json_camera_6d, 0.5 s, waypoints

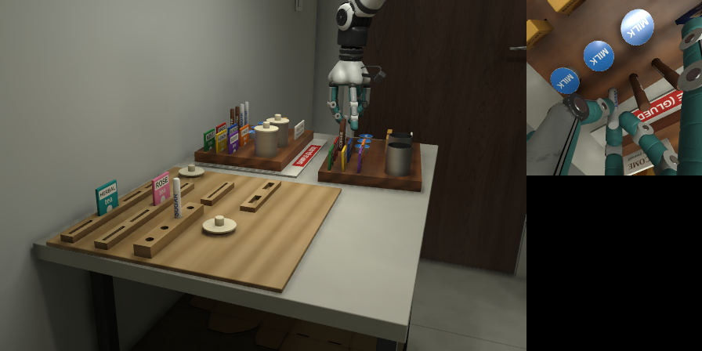R 216 -149 1297, -3 95 32, -96 -11 24, 12, tips 0 -13 147, 96 -31 142, 7 10 147, -9 12 147, -89 -29 145. Base. Camera 1174, 1 -95 -33
{"arm": {"position": [0.216, -0.149, 1.297], "rotation": [-0.266, 0.298, -0.917, -0.964, -0.110, 0.244], "gripper": 0.012, "thumb": [0.000, -0.013, 0.147], "index": [0.096, -0.031, 0.142], "middle": [0.007, 0.010, 0.147], "ring": [-0.009, 0.012, 0.147], "little": [-0.089, -0.029, 0.145]}, "base": [0.000, 0.000, 0.000]}

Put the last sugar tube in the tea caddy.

{"arm": {"position": [0.213, -0.171, 1.286], "rotation": [-0.266, 0.298, -0.917, -0.964, -0.110, 0.244], "gripper": 0.026, "thumb": [0.000, -0.022, 0.147], "index": [0.107, -0.035, 0.135], "middle": [0.013, 0.018, 0.146], "ring": [-0.014, 0.019, 0.147], "little": [-0.109, -0.035, 0.133]}, "base": [0.000, 0.000, 0.000]}
